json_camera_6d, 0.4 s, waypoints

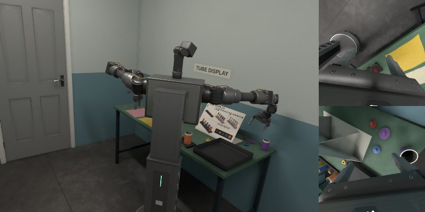R 809 175 1832, -36 76 54, 87 48 -9, 110. L -199 7 1974, -7 95 29, 25 -27 93, 88. Base. Camera 1636, 7 -95 -30
{"right": {"position": [0.809, 0.175, 1.832], "rotation": [0.328, -0.442, 0.835, 0.873, 0.480, -0.088], "gripper": 0.110}, "left": {"position": [-0.199, 0.007, 1.974], "rotation": [-0.965, -0.140, 0.223, 0.254, -0.269, 0.929], "gripper": 0.088}, "base": [0.000, 0.000, 0.000]}

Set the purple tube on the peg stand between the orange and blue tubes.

{"right": {"position": [0.867, 0.166, 1.788], "rotation": [-0.082, -0.368, 0.926, 0.987, 0.101, 0.128], "gripper": 0.110}, "left": {"position": [-0.199, 0.007, 1.974], "rotation": [-0.965, -0.140, 0.223, 0.254, -0.269, 0.929], "gripper": 0.088}, "base": [0.000, 0.000, 0.000]}
